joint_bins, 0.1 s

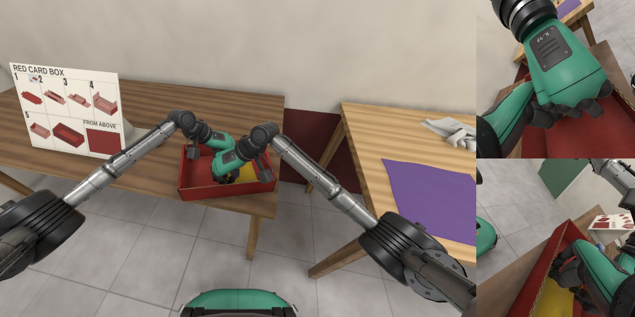R joints 43 18 -46 94 62 -78 -52, 452 37 831, 12 0 -99, -14 99 -1, 0, tips 16 37 124, 22 49 125, 8 51 126, -12 48 122, -27 49 110. L joints 53 29 -52 84 73 -67 -41, 531 42 832, 4 0 -100, -22 98 -1, 0, tips 17 -38 125, 22 -52 126, 6 -51 125, -12 -47 122, -28 -49 109. Torso joints 256. Base. Head 0 42. Camera 132 0 1306, 66 0 -75, 0 -100 0

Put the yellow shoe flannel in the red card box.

128 127 128 127 128 128 128 0 128 128 128 128 128 128 128 128 128 128 128 128 128 128 128 128 128 128 128 128 128 128 0 128 128 128 128 128 128 128 128 128 128 128 128 128 128 128 128 128 128 128 128 128
